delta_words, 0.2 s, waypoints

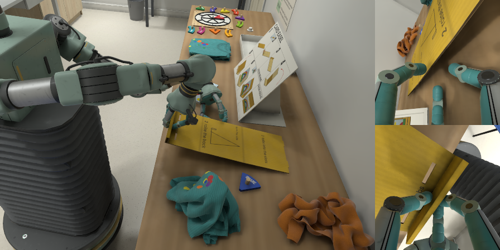R -21 603 675, -34 94 4, -93 -35 11, 7, tips 0 -17 146, 5 5 146, -7 6 145. L 166 662 783, 30 35 -89, -87 49 -10, 40, tips 0 28 147, 24 -14 146, -24 -13 146. Base. Camera 693, 4 67 74, 100 -7 0

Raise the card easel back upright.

R left 2 down 13 tipright 2 close 7t500510496i488491491m510492493 L right 9 down 1 near 36 tipnear 1 tipleft 1t500500500i501500500m500500500 B500500500
